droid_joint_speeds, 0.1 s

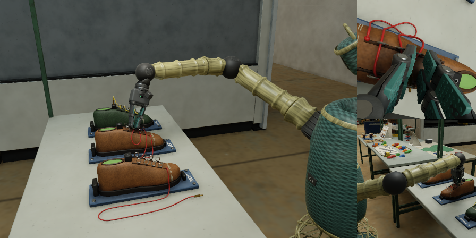R joints 126 45 61 81 -49 -67 -80, 884 -258 954, 23 44 -87, 92 20 35, 14. Torso joints 367. Camera 767 969 1426, -6 -94 -35, -100 7 -1

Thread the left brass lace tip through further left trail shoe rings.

[0.04, -0.02, -0.04, 0.02, -0.04, 0.00, 0.07, 0.82, 0.001]
